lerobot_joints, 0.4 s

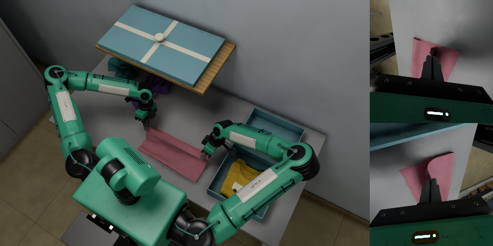R joints 109 29 -125 115 127 -51 152, 420 -54 84, -36 28 -89, -93 -6 36, 2. L joints 106 56 -121 119 112 -78 -36, 418 262 83, -37 -10 -92, 93 -1 -37, 2. Torso joints 586. Base. Camera -96 -393 1452, 39 32 -86, 52 -85 -8
{"right_j1.pos": 109.2, "right_j2.pos": 28.5, "right_j3.pos": -125.0, "right_j4.pos": 114.9, "right_j5.pos": 127.0, "right_j6.pos": -51.1, "right_j7.pos": 151.5, "right_grip.pos": 2, "left_j1.pos": 106.3, "left_j2.pos": 56.3, "left_j3.pos": -121.1, "left_j4.pos": 118.7, "left_j5.pos": 111.6, "left_j6.pos": -77.6, "left_j7.pos": -35.8, "left_grip.pos": 2, "t1.pos": 585.6, "forward.pos": 0.0, "left.pos": 0.0, "turn_left.pos": 0.0}

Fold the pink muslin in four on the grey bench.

{"right_j1.pos": 107.2, "right_j2.pos": 26.1, "right_j3.pos": -126.3, "right_j4.pos": 111.0, "right_j5.pos": 124.9, "right_j6.pos": -51.1, "right_j7.pos": 150.8, "right_grip.pos": 0, "left_j1.pos": 104.1, "left_j2.pos": 54.2, "left_j3.pos": -122.5, "left_j4.pos": 114.9, "left_j5.pos": 110.0, "left_j6.pos": -74.5, "left_j7.pos": -37.6, "left_grip.pos": 0, "t1.pos": 584.0, "forward.pos": 0.0, "left.pos": 0.1, "turn_left.pos": 0.0}
